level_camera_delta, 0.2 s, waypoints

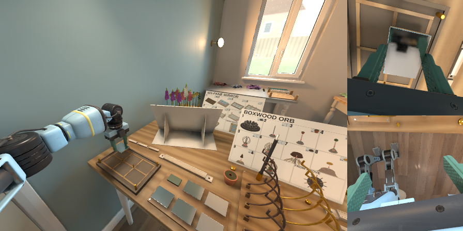R 341 139 -14, 0 100 0, 96 0 -29, 110. L -292 438 522, 0 100 0, 54 0 84, 55. Base. Head 17 26. Camera 515, 0 44 90, 100 0 0

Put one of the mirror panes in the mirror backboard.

R500500500 L500514502500500501490 E499500
